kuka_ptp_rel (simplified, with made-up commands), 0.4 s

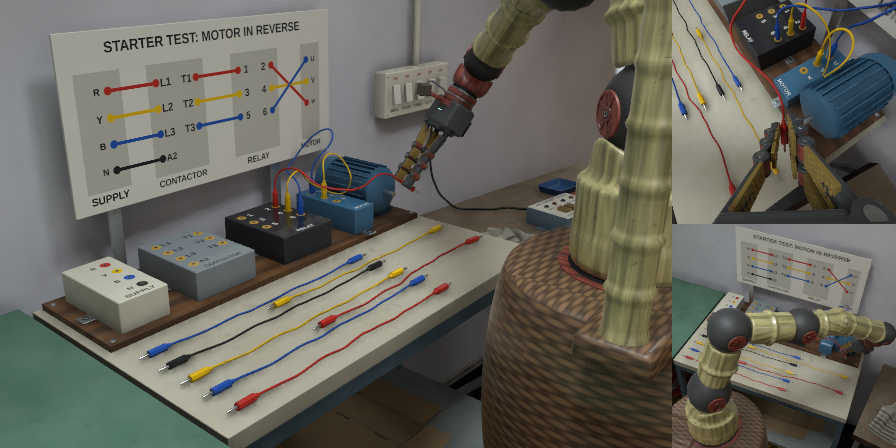R joints 42 18 79 24 36 69 61, 611 -316 118, 30 47 -83, 86 -50 3, 11. Torso joints 304. Base. Camera -239 847 561, 63 -69 -35, -74 -67 -1

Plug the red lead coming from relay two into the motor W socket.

PTP_REL {A1 4.19, A2 -9.03, A3 12.97, A4 5.47, A5 29.06, A6 -3.14, A7 -9.30}
GRIP(0.0)
